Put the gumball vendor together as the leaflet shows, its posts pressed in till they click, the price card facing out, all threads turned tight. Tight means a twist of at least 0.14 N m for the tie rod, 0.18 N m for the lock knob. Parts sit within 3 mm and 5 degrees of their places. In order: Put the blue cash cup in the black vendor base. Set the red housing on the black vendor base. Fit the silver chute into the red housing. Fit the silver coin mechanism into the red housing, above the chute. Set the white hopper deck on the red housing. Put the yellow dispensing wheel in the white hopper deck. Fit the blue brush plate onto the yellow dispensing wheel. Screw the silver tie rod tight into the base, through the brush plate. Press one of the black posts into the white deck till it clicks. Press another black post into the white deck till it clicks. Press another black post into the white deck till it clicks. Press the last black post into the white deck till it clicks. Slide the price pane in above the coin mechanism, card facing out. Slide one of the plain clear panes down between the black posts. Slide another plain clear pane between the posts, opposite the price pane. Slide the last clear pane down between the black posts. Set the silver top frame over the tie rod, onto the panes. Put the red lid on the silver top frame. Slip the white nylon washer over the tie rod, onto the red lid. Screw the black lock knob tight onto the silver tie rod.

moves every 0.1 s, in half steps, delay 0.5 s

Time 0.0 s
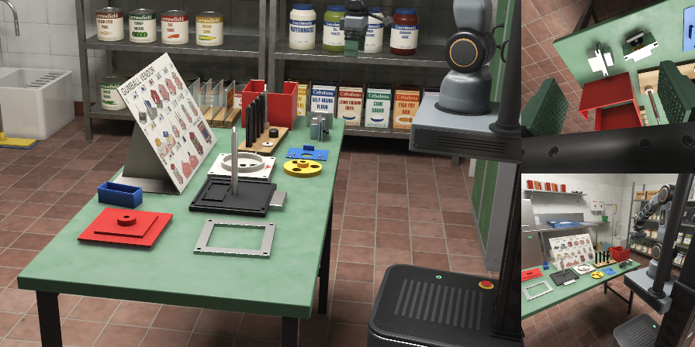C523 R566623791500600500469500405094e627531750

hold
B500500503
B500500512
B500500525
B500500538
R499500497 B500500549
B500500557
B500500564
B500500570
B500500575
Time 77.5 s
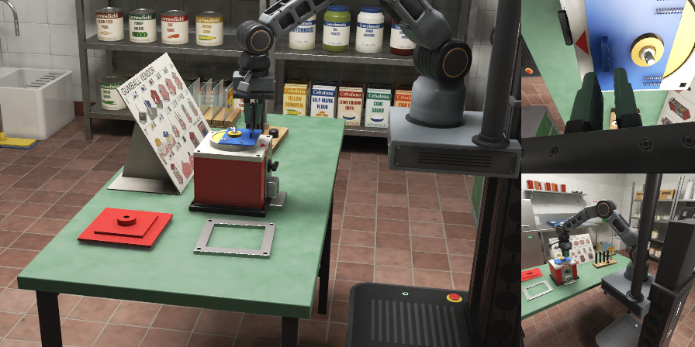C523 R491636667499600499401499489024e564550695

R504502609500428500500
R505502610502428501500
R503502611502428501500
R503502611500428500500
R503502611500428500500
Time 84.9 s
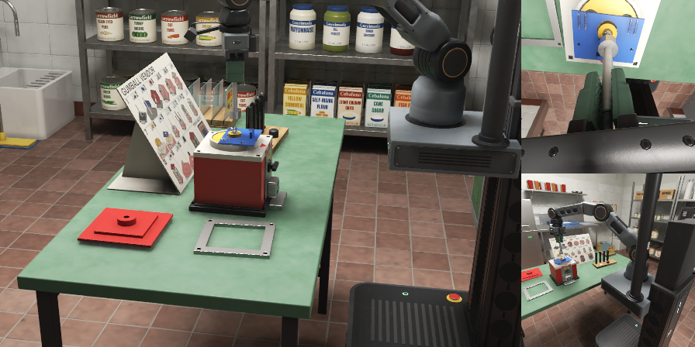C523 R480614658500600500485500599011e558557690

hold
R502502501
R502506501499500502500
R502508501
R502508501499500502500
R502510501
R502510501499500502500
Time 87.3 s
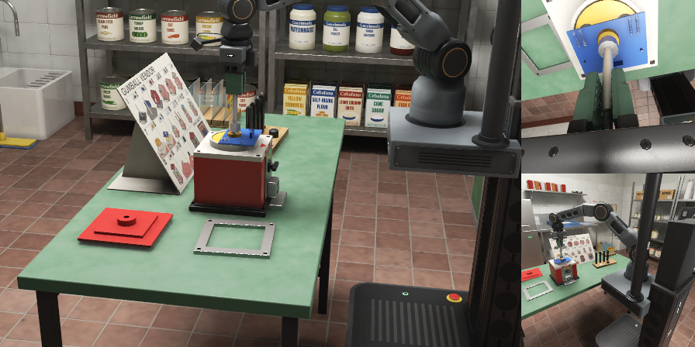C523 R481619658498600500542501591011e559556690

R504498502498618499500
R504498502498618499500
R504498502498620499500
R504498502498620499500
R505498503497618501500
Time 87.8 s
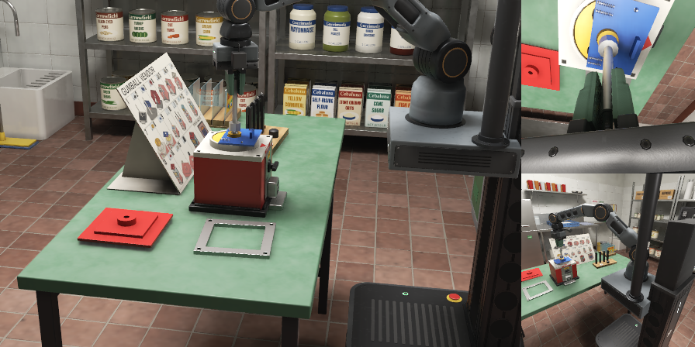C523 R480619658499600500599501514011e558557690

R505498503498618499500
R505498503498618499500
R505498503498618499500
R506498501498618499500
R506498501498618499500
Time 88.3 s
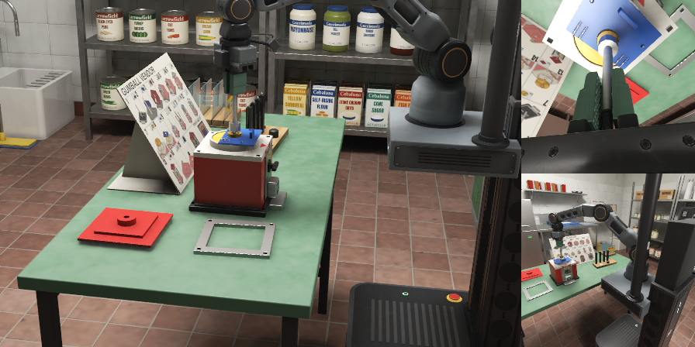C523 R480619658499600500556500417011e558557690

R504498500496618498500
R504498500496618498500
R504498500498618499500
R504498500497618501500
R503498499497618501500
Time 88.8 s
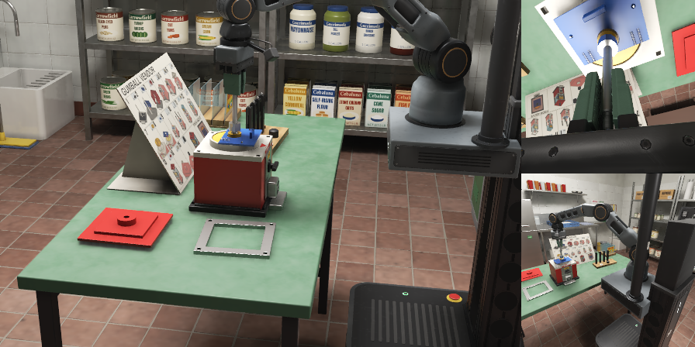C523 R480619659498600500441499419011e559556690

R503498499497618501500
R503498499497618501500
R503500499497610501510
R503500499497572501500
R503500499498522499500
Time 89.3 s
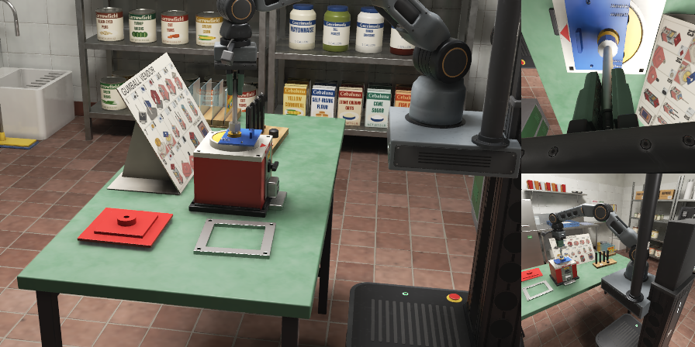C523 R480620659499600500400499506011e558556690

R503500499500458500500
R500500500499408502500
R500500500499388502500
R499498502502384501500
R499498502502384501500
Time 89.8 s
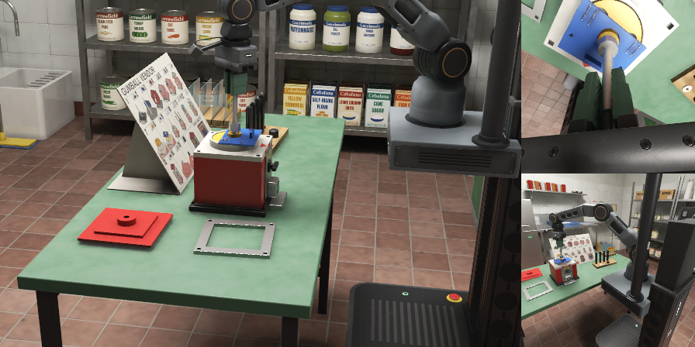C523 R481620659499600499439500579019e559556690

R498500499500384500500
R500500500500384500500
R500500500500384500500
R500500500499384502500
R500500500501384503500
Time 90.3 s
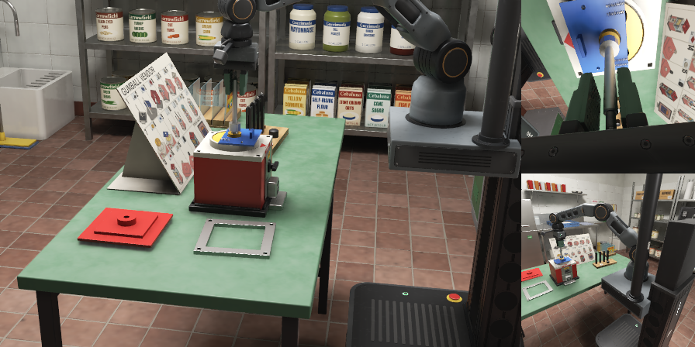C523 R481619659499600500400499491021e559556690

R500500500502384501500
R500500500502382501500
R500500500502384501500
R502498501502384501500
R500500500500384500500
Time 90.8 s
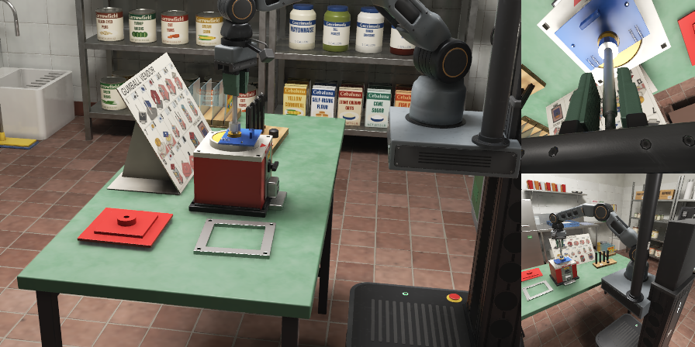C523 R481620659498600499463498407021e559556690

R500500500500384500500
R499500502502384501500
R500500500502384501500
R500500500500384500500
R500500500500384500500
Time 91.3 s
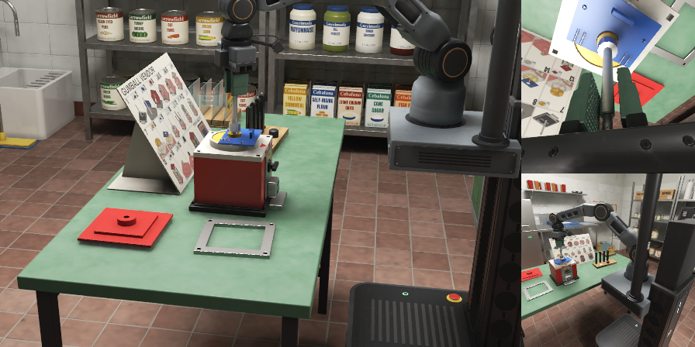C523 R481620659499600499567500426021e559556690

R500500500501384503500
R500500500501382503500
R500498500502382501500
R500498500502384501500
R500500500500384500500
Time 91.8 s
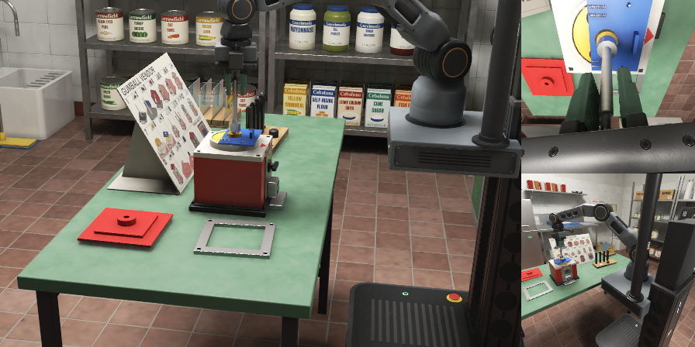C523 R481620659499600499599501515021e559556690

R500500500500392500479
R499500502500432500500
R500500500500472500500
hold
hold
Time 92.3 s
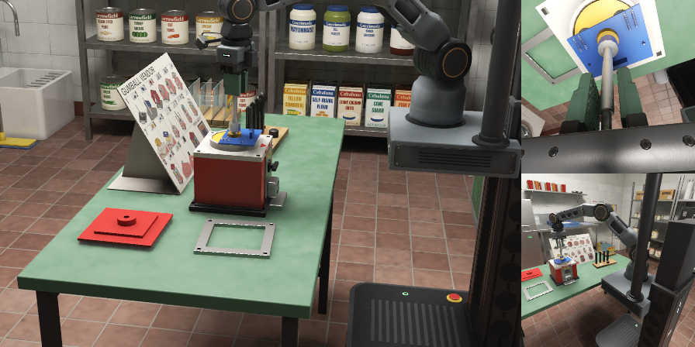C523 R481619658499600499530501595021e559556690

hold
hold
hold
R500500500500550500500
R500500500498600499500
